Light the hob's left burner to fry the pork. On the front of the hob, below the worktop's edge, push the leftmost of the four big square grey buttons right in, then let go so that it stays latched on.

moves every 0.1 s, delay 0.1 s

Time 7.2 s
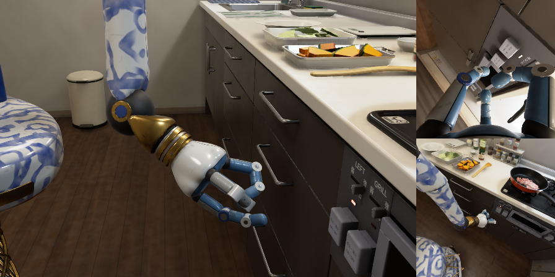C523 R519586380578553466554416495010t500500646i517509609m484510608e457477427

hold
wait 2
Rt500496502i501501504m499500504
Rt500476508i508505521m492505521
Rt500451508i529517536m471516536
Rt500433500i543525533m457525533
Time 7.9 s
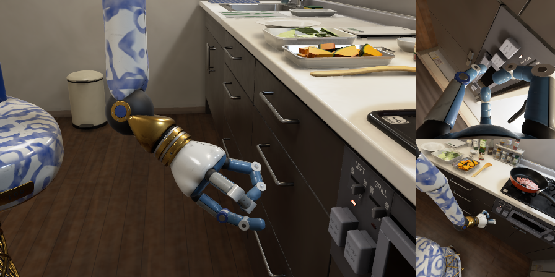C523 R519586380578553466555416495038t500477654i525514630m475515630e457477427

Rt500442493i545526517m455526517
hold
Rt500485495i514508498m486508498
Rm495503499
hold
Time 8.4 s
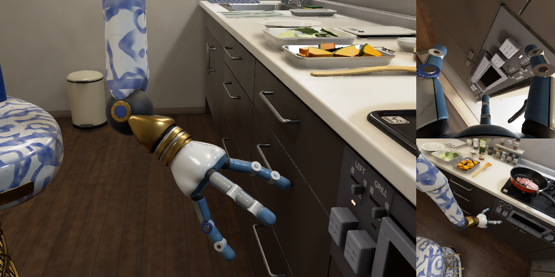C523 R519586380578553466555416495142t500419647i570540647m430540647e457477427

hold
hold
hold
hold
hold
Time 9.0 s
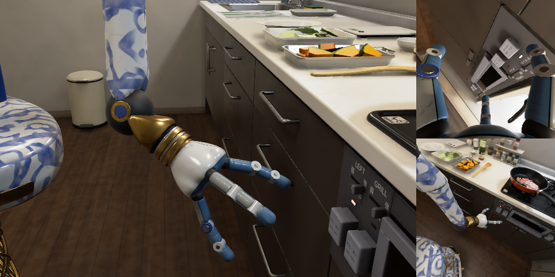C523 R519586380578553466555416495142t500418647i571541646m429541647e457477427

hold
hold
hold
hold
hold
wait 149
done
